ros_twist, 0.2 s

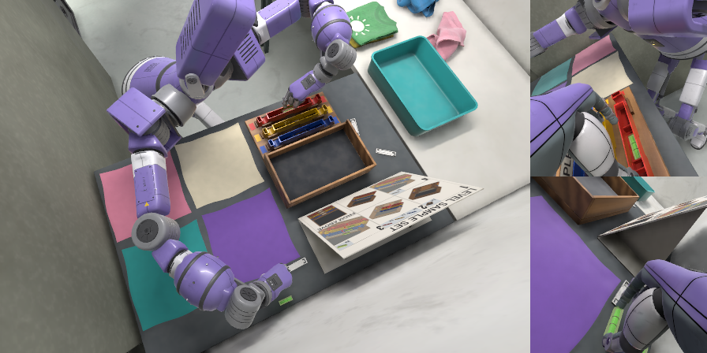R 662 -299 42, 9 -3 -100, 30 95 0, 23, tips 15 21 124, 15 73 125, 7 44 65, -10 41 58. L 369 218 93, -7 3 -100, 40 92 0, 47, tips 15 -5 124, 15 -90 126, 6 -43 74, -10 -40 66. Base. Camera 599 -319 933, -16 27 -95, 80 60 4

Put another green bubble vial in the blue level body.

right_twist: {linear: {x: -0.110, y: 0.103, z: 0.124}, angular: {x: 0.00, y: -0.01, z: -0.10}}
right_gripper: {position: 0.008}
right_thumb: {thumb_x: 0.000, thumb_y: 0.000, thumb_z: 0.000}
right_index: {index_x: 0.000, index_y: 0.000, index_z: 0.000}
right_middle: {middle_x: 0.000, middle_y: 0.005, middle_z: -0.007}
right_ring: {ring_x: 0.000, ring_y: 0.000, ring_z: 0.000}
left_twist: {linear: {x: 0.087, y: 0.089, z: 0.044}, angular: {x: 0.01, y: -0.04, z: 0.60}}
left_gripper: {position: 0.057}
left_thumb: {thumb_x: 0.000, thumb_y: 0.007, thumb_z: 0.000}
left_index: {index_x: 0.000, index_y: -0.008, index_z: 0.000}
left_middle: {middle_x: 0.000, middle_y: 0.000, middle_z: 0.000}
left_ring: {ring_x: 0.000, ring_y: 0.000, ring_z: 0.000}
cmd_vel: {linear: {x: 0.000, y: 0.000}, angular: {z: 0.00}}
